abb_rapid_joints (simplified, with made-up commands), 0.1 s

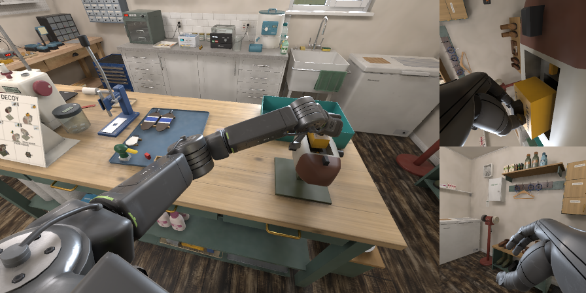R joints -16 37 19 132 -2 -53 82, 487 -414 1078, 79 8 -61, 45 -76 48, 34, tips 12 16 104, 20 62 105, 5 62 105, -8 33 55, -18 32 50. L joints 70 10 -60 76 -142 53 139, 691 -52 1123, 79 15 -59, -15 99 5, 0, tips 15 -30 104, 13 -49 105, 6 -38 53, -9 -36 47, -18 -35 43. Torso joints 797. Base. Head 27 42. Camera 129 36 1473, 66 34 -68, 45 -89 0
T_ROB_R: MoveAbsJ [-15.7,36.7,19.1,131.5,-1.9,-52.8,81.6], v10, fine, tool0;
T_ROB_R: g_MoveTo 33.6;
T_ROB_R: Set_thumb [12.2,16.0,104.4];
T_ROB_R: Set_index [20.3,62.3,104.8];
T_ROB_R: Set_middle [5.3,62.1,105.0];
T_ROB_R: Set_ring [-8.3,33.4,55.0];
T_ROB_R: Set_little [-18.0,32.3,49.7];
T_ROB_L: MoveAbsJ [69.7,9.7,-60.1,75.7,-142.3,53.4,138.7], v10, fine, tool0;
T_ROB_L: g_MoveTo 0.5;
T_ROB_L: Set_thumb [15.0,-30.3,104.2];
T_ROB_L: Set_index [13.3,-48.9,105.2];
T_ROB_L: Set_middle [5.5,-37.8,52.5];
T_ROB_L: Set_ring [-8.8,-35.9,46.8];
T_ROB_L: Set_little [-18.4,-35.3,42.7];
Set_torso [796.5];
Set_base [0.0,0.0,0.0];
Set_head [26.9,42.4];

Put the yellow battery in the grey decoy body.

T_ROB_R: MoveAbsJ [-15.7,36.7,19.2,131.6,-1.9,-52.8,81.6], v10, fine, tool0;
T_ROB_R: g_MoveTo 33.5;
T_ROB_R: Set_thumb [12.0,15.4,104.4];
T_ROB_R: Set_index [20.2,62.3,104.8];
T_ROB_R: Set_middle [6.1,62.4,105.0];
T_ROB_R: Set_ring [-8.4,33.4,55.1];
T_ROB_R: Set_little [-17.4,32.2,48.8];
T_ROB_L: MoveAbsJ [74.6,8.7,-61.0,72.3,-133.1,57.1,128.3], v200, fine, tool0;
T_ROB_L: g_MoveTo 0.0;
T_ROB_L: Set_thumb [13.4,-49.4,96.2];
T_ROB_L: Set_index [17.9,-26.9,94.3];
T_ROB_L: Set_middle [5.5,-37.9,52.5];
T_ROB_L: Set_ring [-8.5,-35.6,46.9];
T_ROB_L: Set_little [-18.0,-35.4,42.8];
